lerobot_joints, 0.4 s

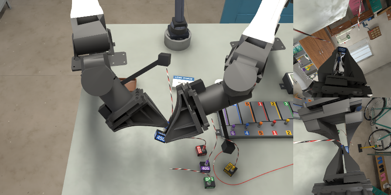R joints 5 3 108 28 60 100, 468 -140 186, 51 55 -66, 82 -7 57, 6. L joints 36 34 80 3 46 -60, 493 -131 162, 11 -94 -32, 78 -12 61, 24. Camera 786 -217 692, -61 8 -79, 13 99 -1
{"right_j1.pos": 5.1, "right_j2.pos": 3.5, "right_j3.pos": 108.3, "right_j4.pos": 27.8, "right_j5.pos": 60.0, "right_j6.pos": 99.7, "right_grip.pos": 7, "left_j1.pos": 36.3, "left_j2.pos": 33.8, "left_j3.pos": 79.7, "left_j4.pos": 3.4, "left_j5.pos": 46.0, "left_j6.pos": -59.5, "left_grip.pos": 32}

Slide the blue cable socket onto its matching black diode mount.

{"right_j1.pos": 4.9, "right_j2.pos": 3.8, "right_j3.pos": 108.3, "right_j4.pos": 26.8, "right_j5.pos": 60.3, "right_j6.pos": 101.2, "right_grip.pos": 1, "left_j1.pos": 36.2, "left_j2.pos": 33.8, "left_j3.pos": 79.5, "left_j4.pos": 2.2, "left_j5.pos": 46.4, "left_j6.pos": -56.7, "left_grip.pos": 19}
